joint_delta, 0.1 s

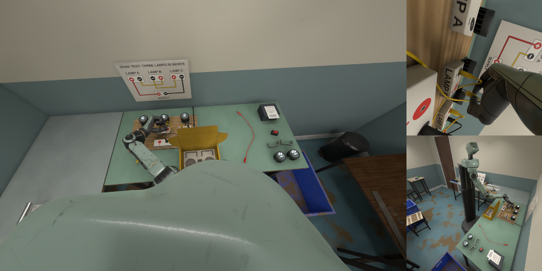R joints -66 26 59 -75 -79 14, 526 416 91, 58 -74 -34, 79 61 0, 0, tips 23 42 129, 25 66 131, 9 54 75, -14 52 67. Torso joints 686. Base. Camera 94 21 850, 48 15 -86, 31 -95 0

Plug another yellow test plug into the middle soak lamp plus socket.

R495508465482502520501t500508495i501492495m500500500r500500500 B500500500
